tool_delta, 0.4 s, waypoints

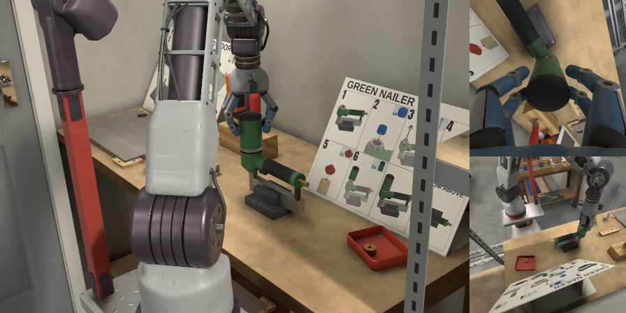R 6 555 1395, -1 100 0, -99 -1 -14, 52, tips 19 -34 147, 18 34 147, -18 34 146, -18 -34 146. Camera 744, -2 41 91, 100 6 0

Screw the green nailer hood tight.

R500500500500500412493t500505500i500495500m500495500r500505500
